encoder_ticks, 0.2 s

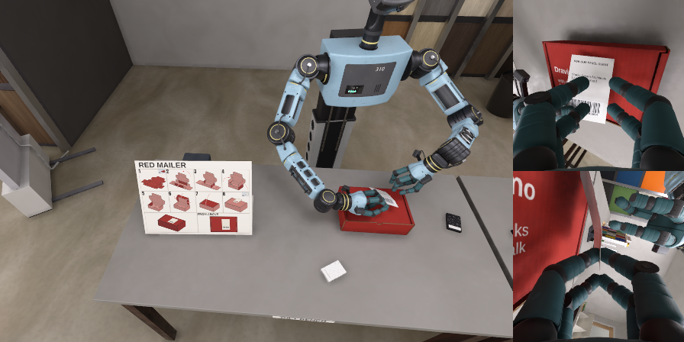R joints 46 29 -60 65 140 -58 -112, 535 -9 141, 2 98 -18, -23 17 96, 0, tips 19 -3 130, 19 6 131, -19 6 130, -19 -3 131. L joints 51 35 -52 97 81 -87 -49, 473 69 157, -7 -46 -88, 13 87 -47, 22, tips 19 19 131, 19 -18 131, -19 -19 131, -19 19 131. Torso joints 787. Base. Camera 1071 -502 986, -66 4 -75, 8 100 -1
2569,2383,1360,2787,3636,1384,776,0,19,-3,130,19,6,131,-19,6,130,-19,-3,131,2633,2442,1452,3149,2972,1062,1493,22,19,19,131,19,-18,131,-19,-19,131,-19,19,131,787,0,0,2048

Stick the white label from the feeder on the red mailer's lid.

2564,2405,1351,2832,3591,1439,754,0,19,22,113,19,-33,97,-19,-31,100,-19,35,97,2620,2407,1427,3144,2938,1088,1516,21,19,19,131,19,-19,131,-19,-19,131,-19,19,131,787,0,0,2048
